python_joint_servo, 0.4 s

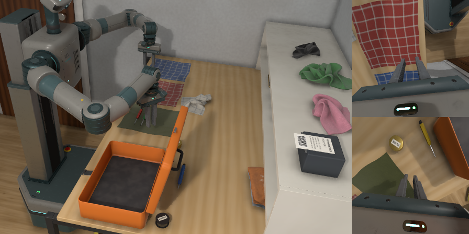R joints 85 36 -79 109 -94 100 -65, 580 -165 89, 4 -3 -100, -68 -73 0, 20. L joints 81 71 -72 131 93 -98 -30, 438 364 97, 0 -1 -100, -100 0 0, 36. Torso joints 588. Base. Camera 875 -1472 1068, -11 81 -57, 98 18 6
right.servo_j([1.491, 0.626, -1.386, 1.898, -1.637, 1.742, -1.134])
right.gripper.move(0.020)
left.servo_j([1.406, 1.240, -1.262, 2.283, 1.632, -1.716, -0.532])
left.gripper.move(0.036)
torso.move(0.588)
base.move(0.000, 0.000, 0.000)

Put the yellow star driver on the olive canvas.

right.servo_j([1.497, 0.708, -1.403, 1.834, -1.676, 1.730, -1.593])
